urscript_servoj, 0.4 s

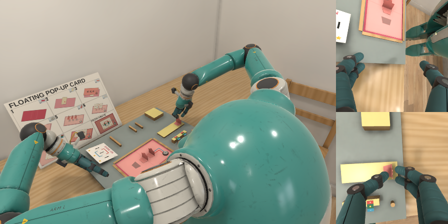R joints 84 76 -79 129 -116 77 -14, 441 -250 922, 36 -11 -93, 0 -99 11, 11, tips 0 -15 146, 12 14 146, -12 14 147. L joints 56 66 -38 94 -65 96 -134, 400 230 947, -36 -50 -79, -91 0 42, 110, tips 0 65 146, 12 -63 147, -12 -63 147. Torso joints 472. Base. Camera -159 411 1528, 60 -58 -55, -71 -70 -3
servoj([1.4736, 1.3265, -1.3808, 2.2484, -2.0197, 1.3449, -0.2439]) # right
rq_move(232) # right
set_thumb([0.000, -0.015, 0.146]) # right
set_index([0.012, 0.014, 0.146]) # right
set_middle([-0.012, 0.014, 0.147]) # right
servoj([0.9816, 1.1482, -0.6572, 1.6412, -1.1274, 1.6822, -2.3415]) # left
rq_move(32) # left
set_thumb([0.000, 0.065, 0.146]) # left
set_index([0.012, -0.063, 0.147]) # left
set_middle([-0.012, -0.063, 0.147]) # left
set_torso([0.472])
set_base([0.000, 0.000, 0.0000])

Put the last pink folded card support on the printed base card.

servoj([1.4659, 1.3285, -1.3835, 2.2399, -2.0279, 1.3379, -0.2511]) # right
set_middle([-0.012, -0.062, 0.147]) # left
set_base([0.000, 0.000, -0.0001])
